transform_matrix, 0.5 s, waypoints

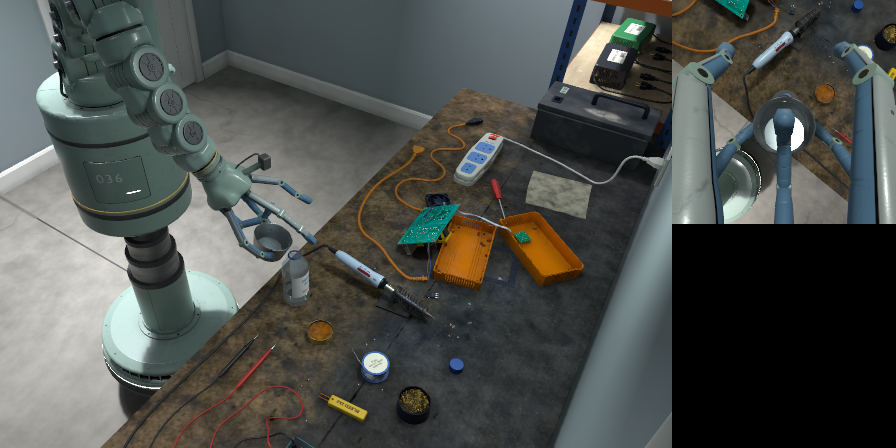R 419 327 185, 6 51 -86, 51 -76 -42, 109, tips 0 -100 191, 95 -31 192, 25 35 194, 23 -31 116, -40 -13 194. Camera 1261 266 969, -73 16 -67, 21 98 1
matrix: 0.861 0.506 0.057 0.419 0.410 -0.756 0.510 0.327 0.301 -0.415 -0.858 0.185; gripper: 0.109; thumb: 0.000 -0.100 0.191; index: 0.095 -0.031 0.192; middle: 0.025 0.035 0.194; ring: 0.023 -0.031 0.116; little: -0.040 -0.013 0.194

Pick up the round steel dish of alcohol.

matrix: 0.861 0.505 0.057 0.420 0.416 -0.764 0.493 0.328 0.292 -0.401 -0.868 0.183; gripper: 0.094; thumb: 0.000 -0.100 0.192; middle: 0.018 0.024 0.192; ring: 0.022 -0.031 0.116; little: -0.028 -0.009 0.192
